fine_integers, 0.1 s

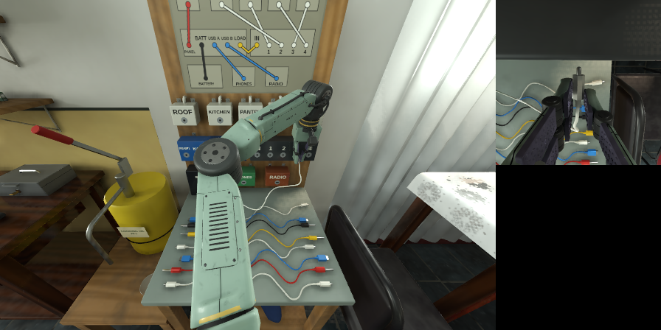R 817 -204 248, 17 0 -99, 0 -100 0, 13. Base. Head 0 33. Camera 245 0 579, 84 0 -54, 0 -100 0
81741,-20401,24833,31264,42,2697,1251,0,0,0,0,5700

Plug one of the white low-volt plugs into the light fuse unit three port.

82240,-20501,24833,31261,32,2723,0,-7,-2,1,12,5700
